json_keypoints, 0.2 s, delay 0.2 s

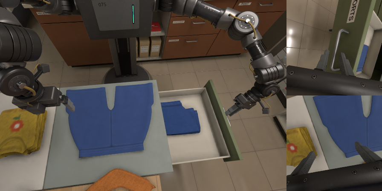R 602 -244 1023, 0 0 -100, 0 100 0, 110. L 610 548 782, 28 -52 -81, 0 -84 54, 30. Base. Camera 833 32 1523, -45 8 -89, 12 99 3
{"right": {"points": [602.0, -244.4, 1143.4, 601.8, -309.4, 1023.4, 601.8, -179.4, 1023.4]}, "left": {"points": [577.2, 610.6, 878.7, 610.4, 527.0, 795.5, 610.5, 568.7, 768.5]}, "base": [0.0, 0.0, 0.000]}

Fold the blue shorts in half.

{"right": {"points": [600.8, -245.2, 1143.8, 600.7, -310.2, 1023.8, 600.7, -180.2, 1023.8]}, "left": {"points": [552.1, 591.1, 969.8, 580.3, 520.4, 873.7, 580.1, 565.7, 853.2]}, "base": [0.0, 0.0, 0.001]}
